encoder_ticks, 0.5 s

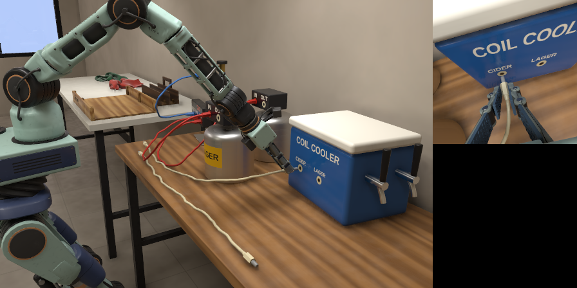R joints 52 52 19 92 48 2 105, 623 -390 106, 61 -20 -77, -30 -95 1, 17. Torso joints 355. Base. Camera -205 -1123 542, 58 75 -32, 79 -61 -1
2640,2635,2268,3098,2595,2071,3242,17,355,0,0,2048

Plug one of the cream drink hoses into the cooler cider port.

2607,2642,2230,3064,2600,2102,3254,0,355,0,0,2048
